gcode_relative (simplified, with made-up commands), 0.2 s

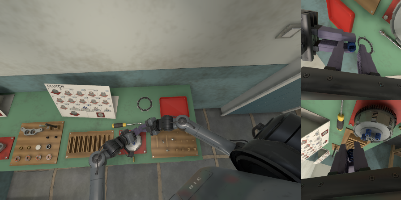R 349 -87 938, 45 54 -71, -89 23 -39, 16. L 354 -63 953, 6 -79 -62, 45 57 -69, 31. Base. Head -39 69. Camera 203 -36 1803, 28 -23 -93, -64 -77 0

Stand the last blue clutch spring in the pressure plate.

T1 G91 G1 X0.0 Y0.0 Z0.0 A0.0 B0.0 C0.0 S0.0
T2 G91 G1 X-0.6 Y-0.1 Z0.1 A0.0 B0.0 C0.0 S0.3
